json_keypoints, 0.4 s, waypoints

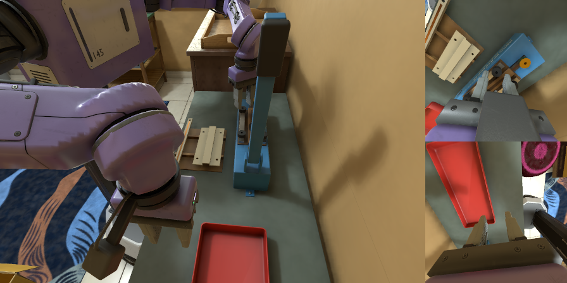R 487 -338 185, 0 0 -100, -96 -28 0, 40. L 452 154 126, 0 0 -100, 65 76 0, 34. Base. Camera 624 -451 524, -32 67 -67, 92 40 -4
{"right": {"points": [486.9, -337.8, 305.4, 515.3, -329.3, 185.3, 457.8, -345.9, 185.5]}, "left": {"points": [452.5, 154.5, 246.2, 470.0, 174.9, 126.1, 434.9, 133.7, 126.2]}, "base": [0.0, 0.0, 0.000]}

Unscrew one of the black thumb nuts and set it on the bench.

{"right": {"points": [487.4, -337.9, 305.3, 515.8, -329.5, 185.2, 458.2, -346.1, 185.4]}, "left": {"points": [447.8, 157.3, 221.0, 466.5, 176.8, 101.0, 429.3, 137.6, 101.0]}}
